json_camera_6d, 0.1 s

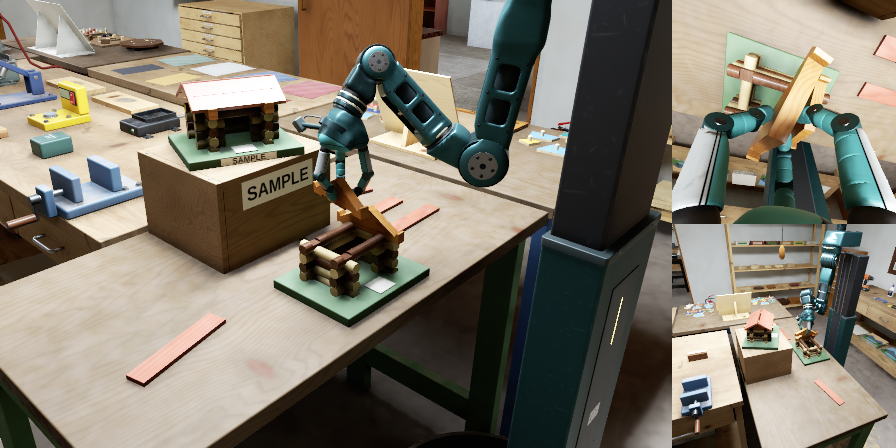R 13 -64 1188, 0 90 45, 82 -26 52, 24, tips 0 -22 153, 17 10 151, -16 9 151. Base. Camera 648, 1 -90 -44
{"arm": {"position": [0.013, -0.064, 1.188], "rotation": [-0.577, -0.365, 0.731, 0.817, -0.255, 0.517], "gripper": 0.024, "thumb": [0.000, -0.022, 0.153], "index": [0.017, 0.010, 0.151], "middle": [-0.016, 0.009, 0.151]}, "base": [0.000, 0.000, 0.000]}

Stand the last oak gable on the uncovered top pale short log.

{"arm": {"position": [-0.001, -0.026, 1.152], "rotation": [-0.704, -0.311, 0.639, 0.711, -0.304, 0.635], "gripper": 0.009, "thumb": [0.000, -0.017, 0.151], "index": [0.013, 0.011, 0.150], "middle": [-0.014, 0.008, 0.150]}, "base": [0.000, 0.000, 0.000]}
